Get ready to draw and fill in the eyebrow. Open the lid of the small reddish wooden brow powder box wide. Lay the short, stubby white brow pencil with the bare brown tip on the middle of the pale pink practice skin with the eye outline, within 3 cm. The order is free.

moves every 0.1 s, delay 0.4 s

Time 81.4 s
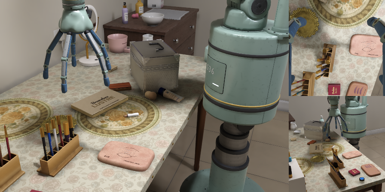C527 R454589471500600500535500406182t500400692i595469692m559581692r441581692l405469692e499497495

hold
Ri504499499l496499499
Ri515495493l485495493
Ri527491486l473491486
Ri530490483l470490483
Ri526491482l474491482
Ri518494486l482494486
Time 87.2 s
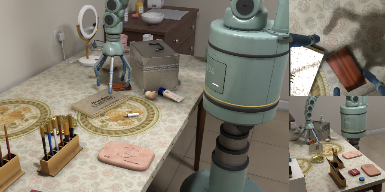C527 R469644577495600498595505530113t500437692i632457671m537551692r463551692l368457671e497520570

hold
hold
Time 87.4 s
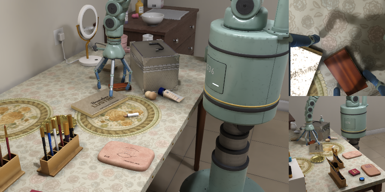C527 R469647577495600498595505530113t500437692i632457671m537551692r463551692l368457671e497522570

R502500501498500503500t500506500i506498494m497496500r503496500l494498494
R504500502497500507500t500511500m494491500r506491500
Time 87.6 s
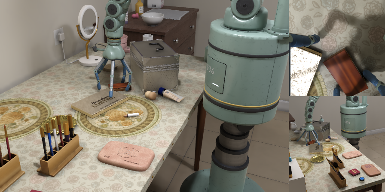C527 R469648577495600498595505530113t500437692i632457671m537551692r463551692l368457671e497523570

R505498503496500509500t500511500m493491500r507491500
R505497503496500508500t500509500m493491500r507491500l494498494
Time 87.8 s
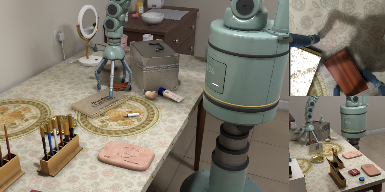C527 R469648577495600498595506530113t500437692i632457671m537551692r463551692l368457671e497523570

R504498503496500507500t500504500i506498494m497496500r503496500
R505500502497500506500t500505500m500500499r500500499
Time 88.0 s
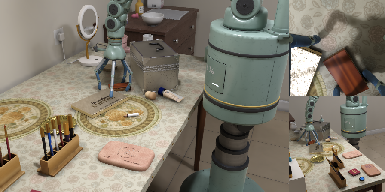C527 R469648577492600496595509530108t500440692i632457671m536549692r464549692l368457671e497523571

R505500501498500505500t500503499i506498495m498497499r502497499
R504500500498500503500t500512497i503499498m493491498r507490498l497499498
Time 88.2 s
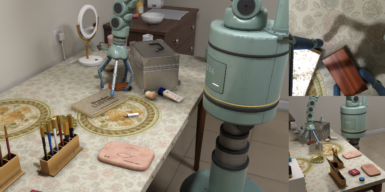C527 R470647578485599493594516530092t500448692i632457671m531543692r469543692l368457671e501522575

R502501500t500520495i498501502m488483497r513482497l501500501
R501501501t500523495i490503508m485480496r515479496l506502505
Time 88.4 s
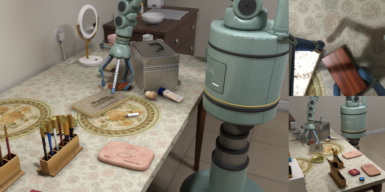C527 R470647578480598490593522529088t500451692i632457671m530541692r470541692l368457671e504521579

Rt500491503i503499497m498497501r502497501l495499496
R500500501500501500500i507498493r502497500
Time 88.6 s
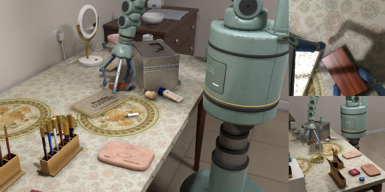C527 R471647578477597489592525529086t500454691i635456669m530541691r470541691l368457671e508521582

R497500503500502501500t500482504
R493501507499504502500m497496500r504495499l496499496
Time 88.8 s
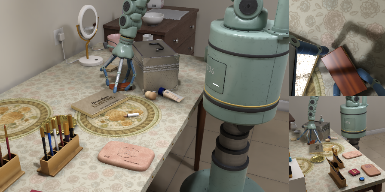C527 R471647578476596489592526529077t500464689i635456669m529539691r471540691l366457670e509522584

R488500511499507502500r505493500
R485501513500509502500l496499496
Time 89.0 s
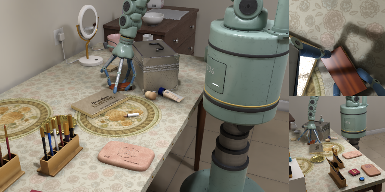C527 R472647578476597489592526529070t500472688i629458674m528539691r471540691l369458673e509522584

R484501514500510501500m496495500r506492499
R483501514500511499500r506491499
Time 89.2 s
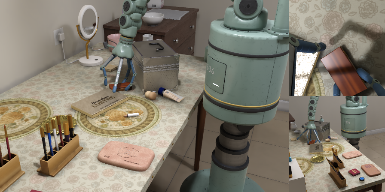C527 R471646579476596489593527527084t500455692i638455666m529539691r470541692l364456668e509522584

R481502515501510497500m496494500
R480502514501509496500t500503500m498498500r503496499l497499497
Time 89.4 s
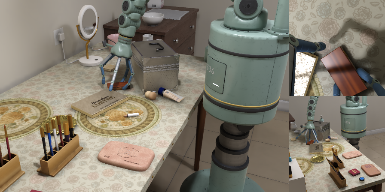C527 R468646582474596490594528521084t500455692i638455665m529539692r470541692l365456669e509522585

R483504510501508493500t500505500m499499500r501499499
R484505508503506490500t500505500
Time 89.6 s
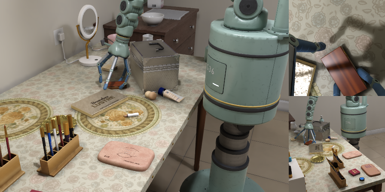C527 R465646585473596492595528514084t500455692i638455665m528539692r471541692l364456668e507523584

R489506504503504489500t500505500m500499500r500499500
R491505503502502490500t500504499i499500501m497496500r503496500l498499498
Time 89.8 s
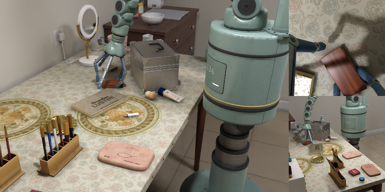C527 R461647588476597495597524507083t500455692i638455665m528539692r471540692l364456668e504524583

R496504501501501494500t500511497i495502505m493490498r508489498l501500501
Rt500520494i492503507m487483496r513482496l505502504
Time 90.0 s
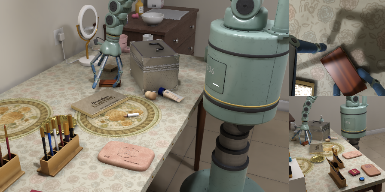C527 R458647590483598497598518502082t500458692i638455665m529540691r470542692l364456668e500526582

R501501500t500523493i491503507m484479495r516478495l509503508
Ri491503507r516478495l510503508
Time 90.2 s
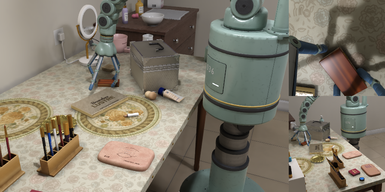C527 R456648591491600499600509500081t500461692i638455665m529539691r469542692l364456668e496529579

Rt500516495i491503507m484479495l509503507
Rt500513495i491503507r517478495l508502506
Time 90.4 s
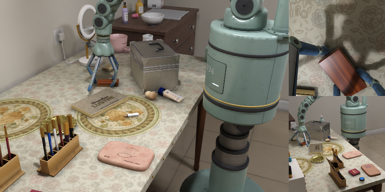C527 R456649592495600500600505499075t500467690i636456668m528539691r470541691l365456669e494532579

R500500500500500503500i490503506m484479494r517478495
R501500500500500507500i490503506m484479495r517478495l499500499
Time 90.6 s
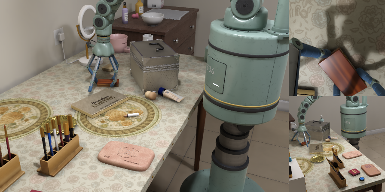C527 R456649592494600500600506499072t500471689i630458672m528538691r471540691l369457672e494532579

R502500500500501509500i490503506m483479495r517478495
R503500500500502511500i491503505m483479495r517479495
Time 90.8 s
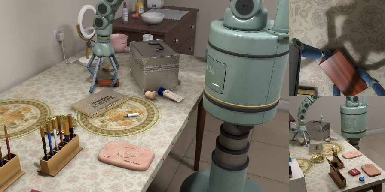C527 R456649592494600500600506499070t500473689i624460677m528538691r471540691l380461681e494532579

R503499500500502513500i490503505m483479495r517479495l497499498
R504498501500503514500t500510497m484481495r517481496
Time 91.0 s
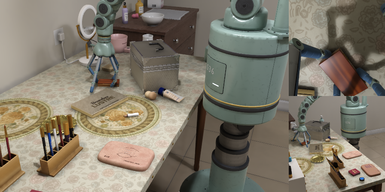C527 R456649592492600500600508500070t500473688i617462681m527538691r471540691l381461681e494531579

R503498502501505512500t500506498
R503499502501505509500t500501500i498501501l497499498
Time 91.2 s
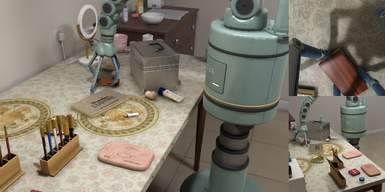C527 R456648592485599500599515499070t500473688i612464685m527538691r471540691l385463684e496529579

R501498503501505508500
R502499502501505508500
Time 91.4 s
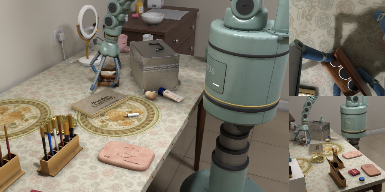C527 R456647592476597500597524497062t500484684i606466688m527537691r471540691l385463684e499526580

R504500498
R503500497
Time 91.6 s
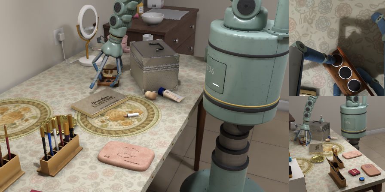C527 R456647592470595501595530495061t500485684i604466688m527537691r471540691l383462683e502525582

hold
hold
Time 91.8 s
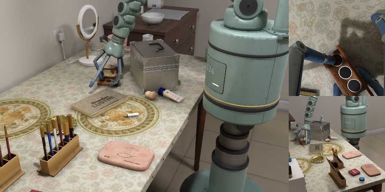C527 R457646593464593503593536491061t500486684i603467689m527537691r471540691l382462682e505525583

hold
R500500500
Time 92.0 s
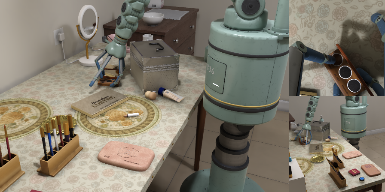C527 R457646593461592504592539489061t500486684i603467689m527538691r471540691l381461682e509526584

hold
hold
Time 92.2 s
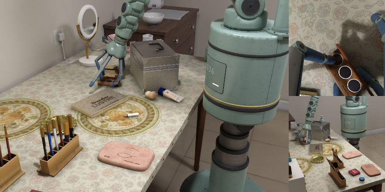C527 R457646592461592504592539490061t500486684i603467689m527538691r471540691l381461682e509525584

hold
hold
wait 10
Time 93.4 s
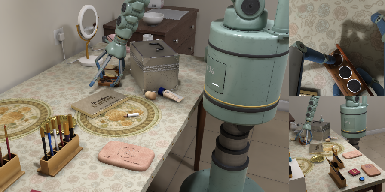C527 R457646592461592504592539489061t500486684i603467689m527537691r471540691l381461682e509525584

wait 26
R505500492500497500500
R510500485500495501500t500492503i491503504m490486497r511485498l504501503
R512500483500495501500t500487504i493502503m493490498r508490498
R510500486500496500500t500490503i497501501r508489498l501500501
R507500490500496500500t500499500i504499498m490486497r510486497l498499499
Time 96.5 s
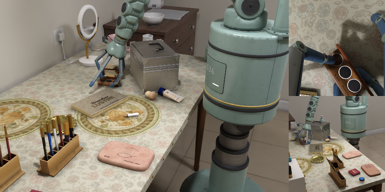C527 R458646592461592504592539490061t500486684i603467689m527537691r471540691l381461682e509525584

R505500492500497500500t500507498i506498498m488483497r512483497
R503500494t500499500i513496494m492489498r509488498l494498496
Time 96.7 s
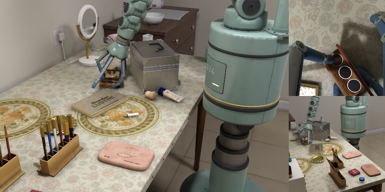C527 R460646588461592502592539494064t500481686i599468691m527538691r471540691l383462683e511525584

R501499497500499500500t500481504i520493489m499498500r502497500l491497493
Rt500468505i530490481m504505500r498503500l483495486
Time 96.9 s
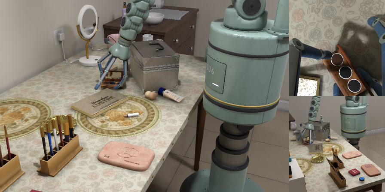C527 R462645585461592501592539496069t500474688i597469691m528538691r471540691l383462683e513525584

Rt500474503m504506500r497504500l488496490
Ri516495488l487496489
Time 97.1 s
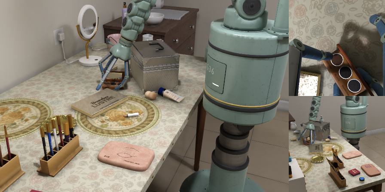C527 R463645584461592501592539498066t500479686i601467690m528538691r471540691l383462683e514525584

Ri508497493m503504500r498503500
R499499500t500498500m503504500r498503500
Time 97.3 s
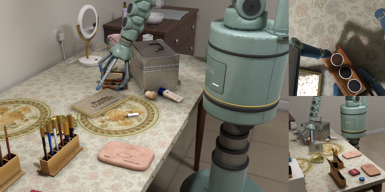C527 R463645583461592500592539499076t500466690i614463683m529539691r470541691l377460678e514524584

R496493500502500500500t500495500i503499497m505507500r495506500
R494486500505500500500r497504500
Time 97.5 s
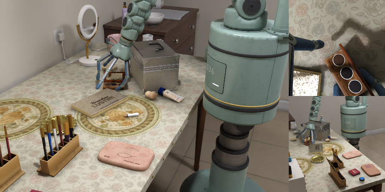C527 R463645583461592500592539499093t500448691i632457671m531543691r469543691l367457670e515524584

R493480506509500500500m501502500r499502500
R493477515512500500500m499499500
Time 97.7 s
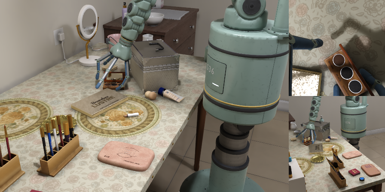C527 R463645583461592500592539499096t500446691i637456667m532544691r468544691l361455665e515524584

R496478522511500499500
R497480525510501499500
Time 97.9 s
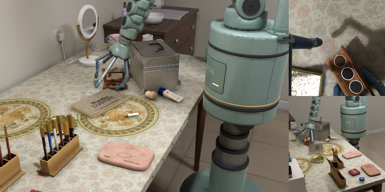C527 R462643583461592502592539500104t500443691i638455666m535548691r465547691l361455665e514523583

R497487523506501500500
R499495518
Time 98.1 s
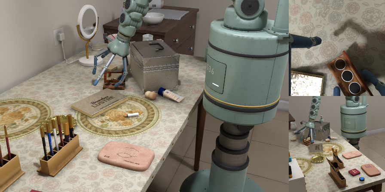C527 R461638586461591509592539503107t500441691i638455665m536549691r465548691l361455665e511519580

R501500515
R501502511
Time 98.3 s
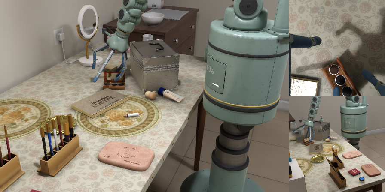C527 R460634591461591516592538506106t500441691i638455665m535548691r465548691l361455665e509514576

R500502507
R500501505
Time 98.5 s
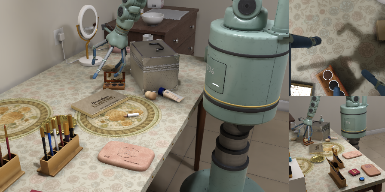C527 R459631596461590520592538506106t500441691i638455665m535548691r465548691l361455665e508511574

hold
R499500501
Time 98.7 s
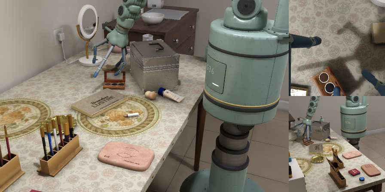C527 R460631598461590520592538506106t500441691i638455665m535548691r465548691l361455665e508512577

hold
R500500500
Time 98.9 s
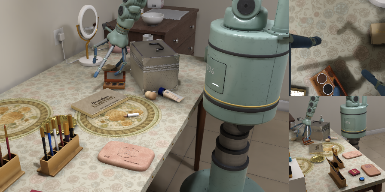C527 R460632600461590520592538506106t500441691i638455665m535548691r465548691l361455665e509512578

R500499500t500503500m498498500r502497500
R499494498t500509500m495493500r505493500
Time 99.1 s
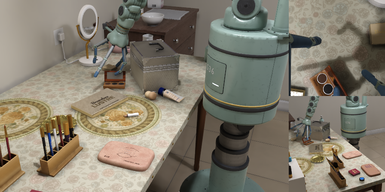C527 R460632601461590520592538506106t500441691i638455665m535548691r465548691l361455665e509512579

R498487495500499500500t500512500m493490500r507490500
R498478490501497499500t500512500m493490500r507490500
R499474484502493497500t500511500m493490500r507490500
